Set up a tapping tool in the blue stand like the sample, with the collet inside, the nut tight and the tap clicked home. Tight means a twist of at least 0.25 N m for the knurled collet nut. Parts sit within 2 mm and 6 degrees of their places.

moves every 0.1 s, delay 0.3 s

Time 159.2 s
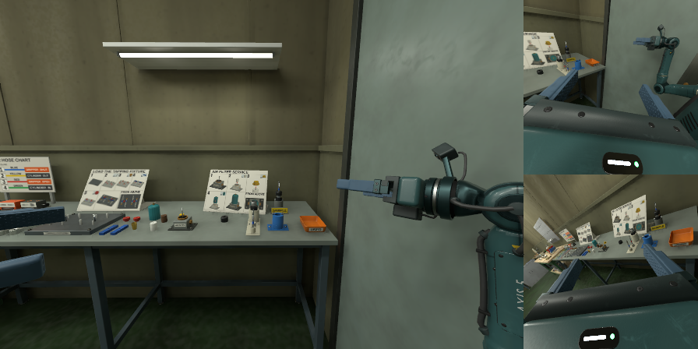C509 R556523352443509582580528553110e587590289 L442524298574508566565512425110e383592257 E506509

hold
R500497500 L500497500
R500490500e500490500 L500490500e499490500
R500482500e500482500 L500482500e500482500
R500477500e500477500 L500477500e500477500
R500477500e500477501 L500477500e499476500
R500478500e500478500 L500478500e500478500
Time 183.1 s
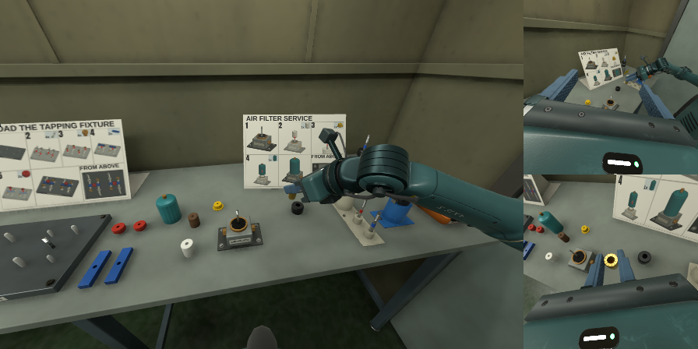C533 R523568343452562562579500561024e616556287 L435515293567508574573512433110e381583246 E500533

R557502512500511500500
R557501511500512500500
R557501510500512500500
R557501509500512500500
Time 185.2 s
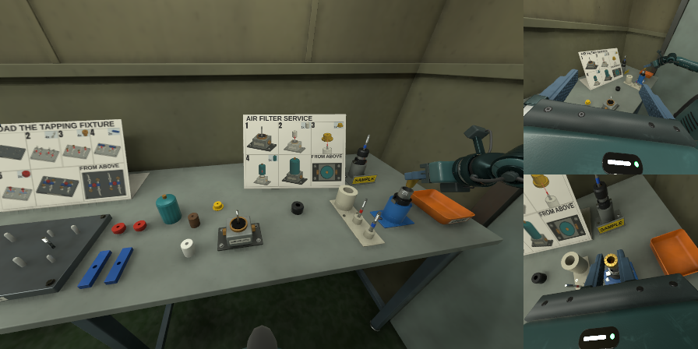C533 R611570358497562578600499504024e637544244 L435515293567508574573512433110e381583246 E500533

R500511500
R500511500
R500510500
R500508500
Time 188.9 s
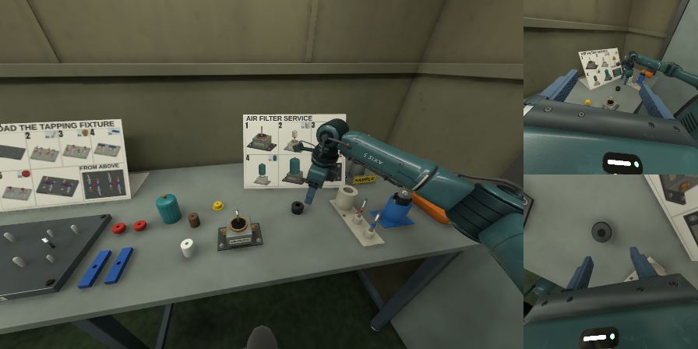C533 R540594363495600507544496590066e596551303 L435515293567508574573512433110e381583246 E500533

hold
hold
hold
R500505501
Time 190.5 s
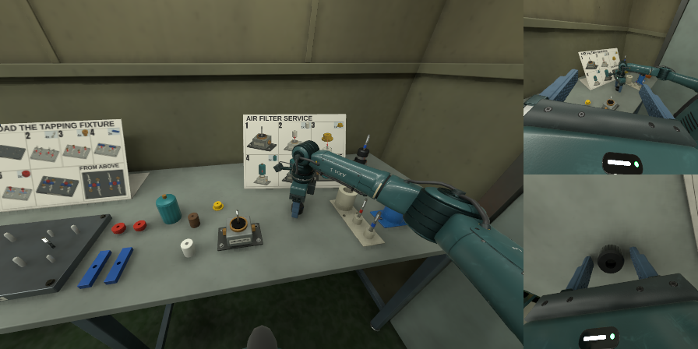C533 R533610364500600500535500594066e582557308 L435515293567508574573512433110e381583246 E500533

R500500500500500500460
R500500500500500500460
R500500500500500500460
R500500500500500500490
R500499500500500500490
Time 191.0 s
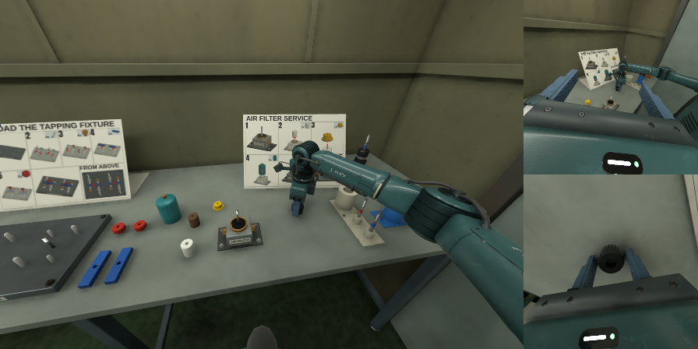C533 R533610364500600500535500594048e582557308 L435515293567508574573512433110e381583246 E500533

R500494500500500500490
R501486500500499500500
R507473500500496500500
R514463499500492500500
R525459496500487500500
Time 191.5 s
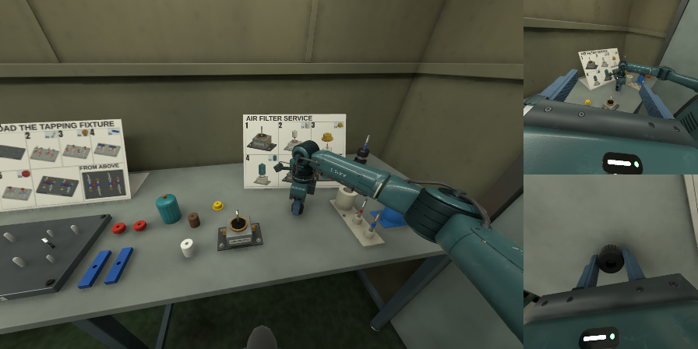C533 R533609364500600500535500594042e583556308 L435515293567508574573512433110e381583246 E500533

R535460495500482500500
R539462495500479500500
R540464496499478500500
R542467496499476500500e524479487 Le500499500
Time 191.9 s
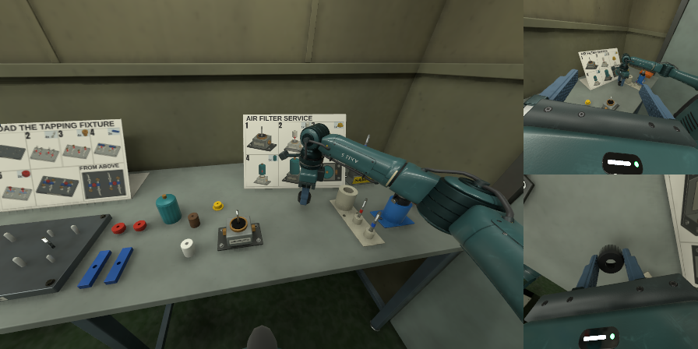C533 R539595364500600500523500597042e588550307 L435515293567508574573512433110e381583246 E500533

R545471495500475500500e527478483
R549477494500474500500
R551484494500472500500
R552491495500471500500
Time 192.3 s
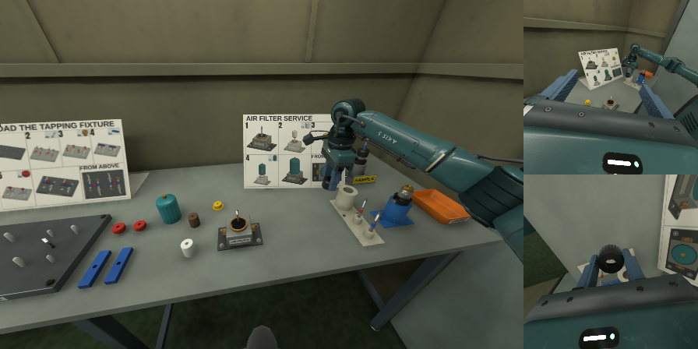C533 R557580362500600500490500599042e599542302 L435515293567508574573512433110e381583246 E500533

R554495494500470500500
R554499494500470500500
R553502495500471500500
R550503495500473499500
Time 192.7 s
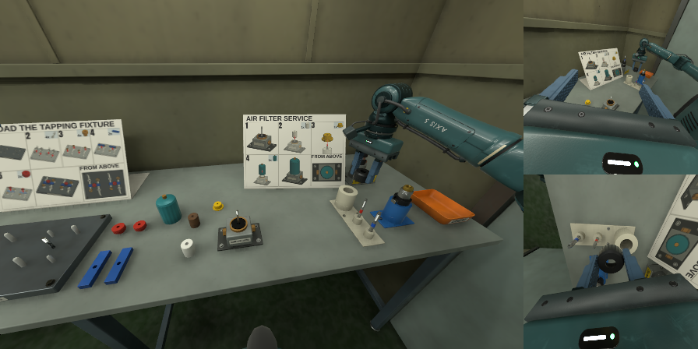C533 R579572360499600500451500587042e610537294 L435515293567508574573512433110e381584246 E500533

R544503495500476499500
R532502497500482500500
R520501498500488500500
R509500499
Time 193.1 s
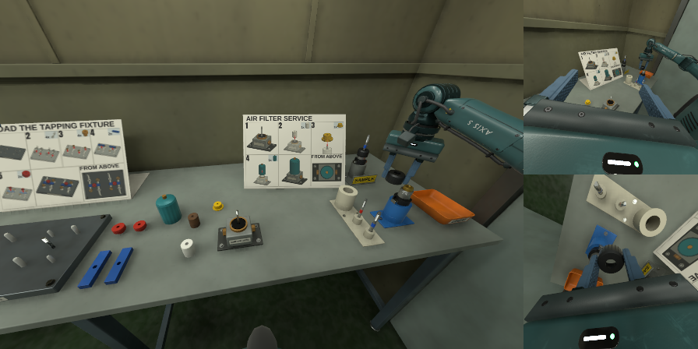C533 R601573358500600499419500559042e617538287 L435515293567508574573512433110e381584246 E500533

hold
hold
hold
R499501500
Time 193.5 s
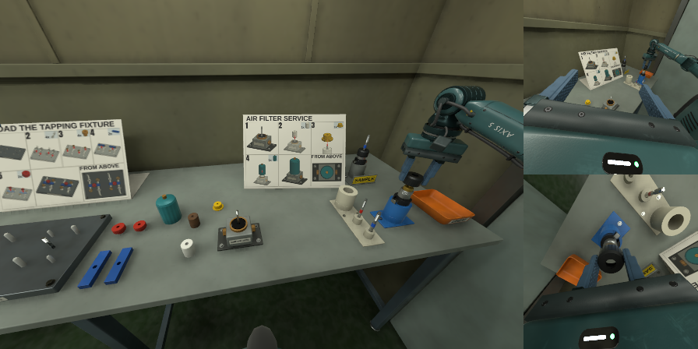C533 R611574356500600499409500542042e619538284 L435515293567508574573512433110e381583246 E500533

R500503500
R500504500
R500505500
R500505500
R500505500
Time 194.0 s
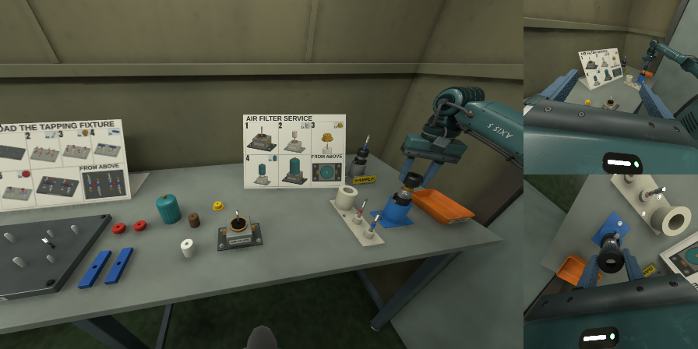C533 R611574357500600499409500543042e620538285 L435515293567508574573512433110e381583246 E500533

R500505500
R500505500
R500505500
R500505500
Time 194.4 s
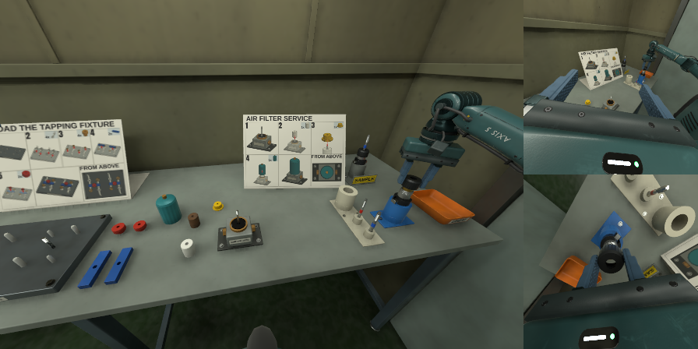C533 R611577357500600499410500543042e620539284 L435515293567508574573512433110e381583246 E500533

R500505500
R500505500
R500504500
R500499500
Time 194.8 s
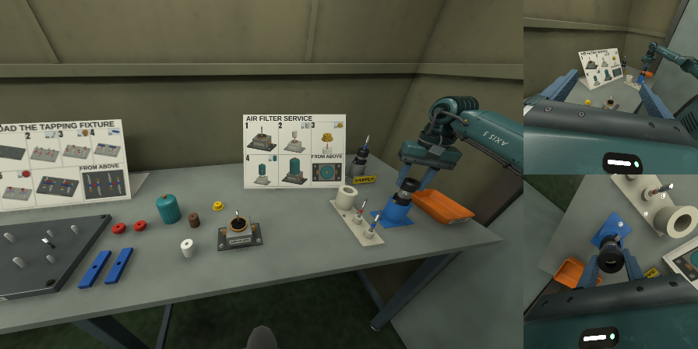C533 R611579357500600499410500543042e620540284 L435515293567508574573512433110e381583246 E500533

R500496500
hold
hold
hold
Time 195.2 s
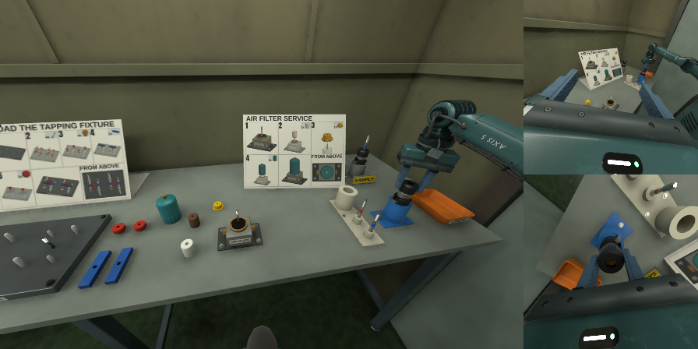C533 R611580356500600499410500543042e620540284 L435515293567508574573512433110e381583246 E500533

hold
R500500500
R500501500
R500503500
R500504500
R501504500
R501504500
